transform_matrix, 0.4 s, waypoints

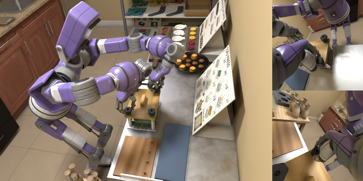R 425 -163 131, 0 -1 -100, -79 -61 0, 29, tips 13 23 124, 24 67 125, 6 67 126, -10 43 56. L 538 16 130, 0 -2 -100, 79 61 -1, 29, tips 15 -24 124, 24 -68 125, 6 -68 125, -10 -43 56. Base. Camera 727 -914 936, -24 72 -65, 97 23 -10
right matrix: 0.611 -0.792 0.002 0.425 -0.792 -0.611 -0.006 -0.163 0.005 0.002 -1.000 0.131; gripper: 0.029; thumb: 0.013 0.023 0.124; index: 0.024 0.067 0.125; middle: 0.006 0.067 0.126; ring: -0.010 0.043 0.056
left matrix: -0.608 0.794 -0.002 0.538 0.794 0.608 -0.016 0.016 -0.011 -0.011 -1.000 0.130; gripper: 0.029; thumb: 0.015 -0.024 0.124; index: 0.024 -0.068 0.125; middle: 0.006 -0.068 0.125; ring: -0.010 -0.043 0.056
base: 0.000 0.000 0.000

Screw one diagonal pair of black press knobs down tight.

right matrix: 0.340 -0.940 0.001 0.427 -0.940 -0.340 -0.001 -0.164 0.001 -0.001 -1.000 0.131; thumb: 0.013 0.022 0.124; index: 0.024 0.068 0.125; middle: 0.006 0.068 0.126; ring: -0.011 0.043 0.056
left matrix: -0.341 0.940 0.002 0.537 0.940 0.341 -0.002 0.017 -0.003 0.002 -1.000 0.130; thumb: 0.015 -0.023 0.124; index: 0.024 -0.069 0.125; middle: 0.006 -0.069 0.125; ring: -0.010 -0.042 0.056
